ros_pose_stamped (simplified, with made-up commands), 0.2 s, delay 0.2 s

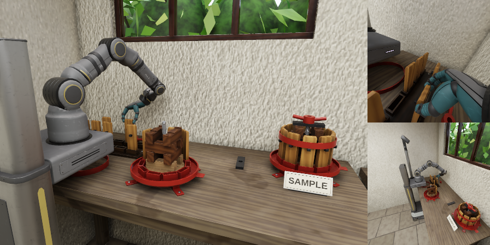R 421 -3 143, -50 -1 -87, -2 100 0, 39, tips 13 11 104, 20 63 105, 6 63 105. Base. Camera -563 -678 444, 90 35 -26, 37 -93 0
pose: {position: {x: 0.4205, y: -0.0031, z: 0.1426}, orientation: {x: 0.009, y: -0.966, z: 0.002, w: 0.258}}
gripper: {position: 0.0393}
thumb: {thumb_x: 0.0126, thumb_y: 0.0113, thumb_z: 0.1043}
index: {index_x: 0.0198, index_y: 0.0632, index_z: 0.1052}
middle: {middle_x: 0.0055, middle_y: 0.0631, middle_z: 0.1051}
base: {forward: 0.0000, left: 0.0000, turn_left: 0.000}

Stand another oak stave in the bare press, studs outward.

pose: {position: {x: 0.4190, y: -0.0047, z: 0.1676}, orientation: {x: 0.007, y: -0.967, z: 0.002, w: 0.256}}
gripper: {position: 0.0248}
thumb: {thumb_x: 0.0136, thumb_y: 0.0257, thumb_z: 0.1024}
index: {index_x: 0.0192, index_y: 0.0565, index_z: 0.1041}
middle: {middle_x: 0.0052, middle_y: 0.0552, middle_z: 0.1031}
base: {forward: 0.0000, left: -0.0001, turn_left: 0.000}
